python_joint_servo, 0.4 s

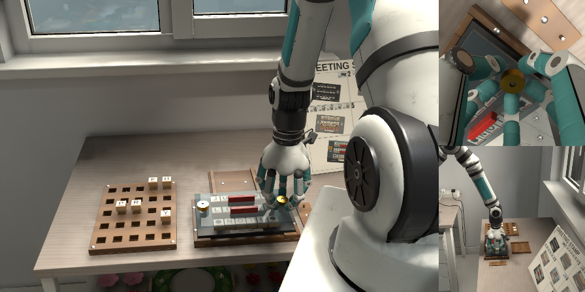R joints 60 39 118 0 24 -166, 282 -390 795, 0 0 -100, -27 96 0, 32, tips 0 -24 146, 23 -7 147, 13 20 146, -14 19 147, -22 -7 146. Torso joints 682. Base. Camera 100 367 1350, 35 -80 -48, -92 -40 -1
arm.servo_j([1.054, 0.673, 2.054, 0.000, 0.418, -2.898])
arm.gripper.move(0.032)
arm.move_thumb(0.000, -0.024, 0.146)
arm.move_index(0.023, -0.007, 0.147)
arm.move_middle(0.013, 0.020, 0.146)
arm.move_ring(-0.014, 0.019, 0.147)
arm.move_little(-0.022, -0.007, 0.146)
torso.move(0.682)
base.move(0.000, 0.000, 0.000)

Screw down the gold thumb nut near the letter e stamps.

arm.servo_j([1.054, 0.671, 2.056, 0.003, 0.418, -2.853])
arm.gripper.move(0.023)
arm.move_thumb(0.000, -0.019, 0.147)
arm.move_index(0.018, -0.006, 0.147)
arm.move_middle(0.011, 0.016, 0.147)
arm.move_ring(-0.011, 0.015, 0.147)
arm.move_little(-0.017, -0.006, 0.146)
